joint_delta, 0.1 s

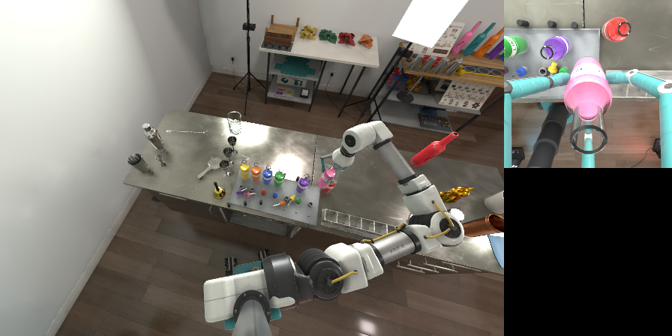R joints 113 87 -102 102 -87 100 -19, 404 -465 308, 1 0 -100, -82 -57 -1, 50, tips 0 -32 199, 27 16 199, -27 16 199. Torso joints 533. Base. Camera 40 -26 1141, 49 -8 -87, -17 -98 -1

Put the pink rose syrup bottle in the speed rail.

R493587515503468516416485t500512497i483490495m516490495 B500500500
